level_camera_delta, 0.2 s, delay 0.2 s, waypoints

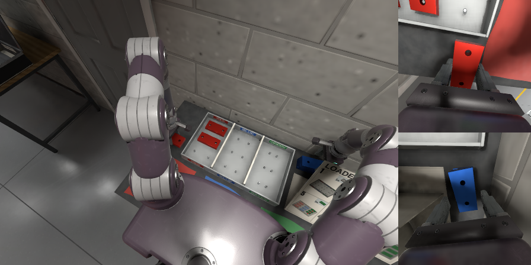R 557 779 299, -1 100 0, 30 0 95, 74. L -128 770 424, 0 100 -1, -50 -1 -87, 54. Base. Camera 869, 0 86 51, 100 0 0

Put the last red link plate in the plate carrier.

R501500499 L527499489500500499490 B501500500
